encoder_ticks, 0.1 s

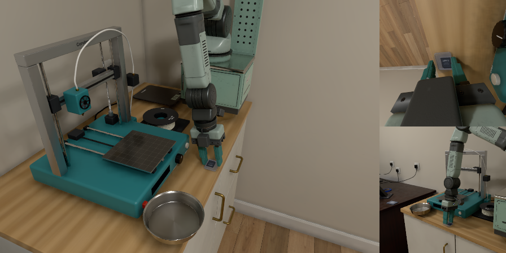R joints -1 56 14 121 9 2 0, 373 109 22, 0 21 -98, -1 -98 -21, 40. Camera 1026 289 558, -79 -32 -52, -38 92 2
2033,2687,2211,3421,2154,2068,2053,40

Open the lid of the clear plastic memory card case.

2246,2761,2364,3423,2087,2064,1978,39
